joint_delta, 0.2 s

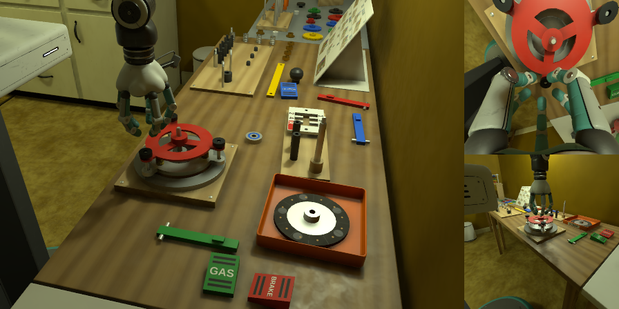R joints -14 17 136 -1 27 90, 411 85 155, 0 -1 -100, 24 -97 1, 40, tips 0 -28 146, 27 -9 146, 16 22 146, -16 23 146, -27 -9 147. Torso joints 754. Camera 787 -616 613, -21 80 -56, 96 27 2

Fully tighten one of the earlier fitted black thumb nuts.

R487498496510507414499t500500500i500500500m499501500r500500500l500500500
